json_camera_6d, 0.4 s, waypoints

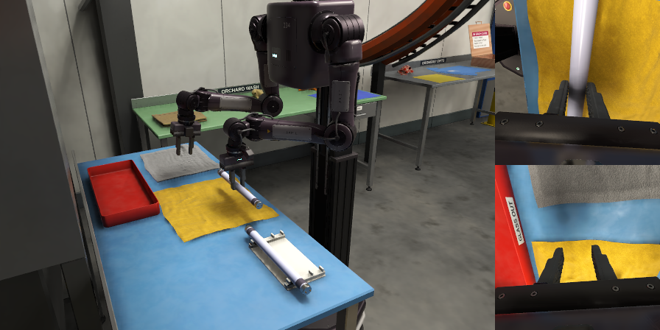R -254 -54 1543, -12 92 37, 88 -8 47, 40. L -34 71 1366, 4 92 39, -89 20 -40, 26. Base. Camera 677, -3 -92 -39
{"right": {"position": [-0.254, -0.054, 1.543], "rotation": [-0.466, -0.383, 0.798, 0.877, -0.082, 0.473], "gripper": 0.040}, "left": {"position": [-0.034, 0.071, 1.366], "rotation": [0.450, 0.330, -0.830, -0.892, 0.204, -0.403], "gripper": 0.026}, "base": [0.000, 0.000, 0.000]}

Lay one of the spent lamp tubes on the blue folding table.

{"right": {"position": [-0.254, -0.054, 1.544], "rotation": [-0.466, -0.383, 0.798, 0.877, -0.081, 0.473], "gripper": 0.040}, "left": {"position": [-0.066, 0.077, 1.433], "rotation": [0.449, 0.336, -0.828, -0.893, 0.202, -0.402], "gripper": 0.022}, "base": [0.000, 0.000, 0.000]}
